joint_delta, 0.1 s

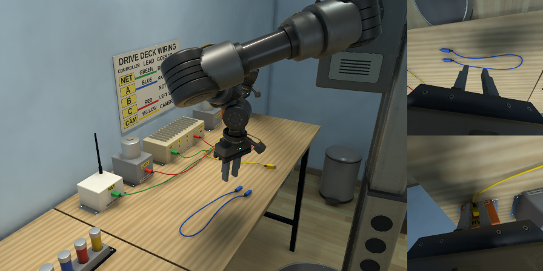R joints 62 55 -105 68 -33 -8 112, 540 -539 50, 29 -5 -95, 16 99 0, 16. L joints 73 39 -115 128 -65 -37 145, 342 238 132, 9 -5 -99, 48 88 0, 30. Torso joints 931. Base. Camera 92 1101 681, 33 -84 -42, -93 -36 0

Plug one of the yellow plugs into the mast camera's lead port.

R501499499501494499501514 L500500500501500499500500 B500500500
